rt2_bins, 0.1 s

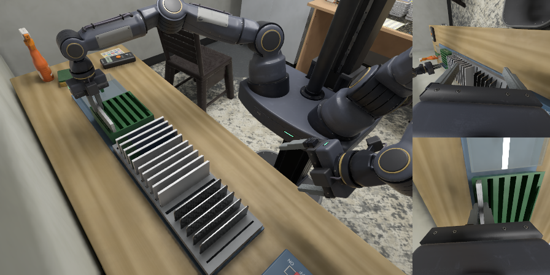R 637 -423 899, -1 0 -100, -100 1 1, 10. L 386 192 979, 0 -70 -71, 1 71 -70, 103. Base. Camera 777 316 1449, -45 -52 -73, -77 64 2

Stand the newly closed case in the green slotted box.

0 128 128 128 128 128 128 198 128 128 128 128 128 128 15 128 128 128
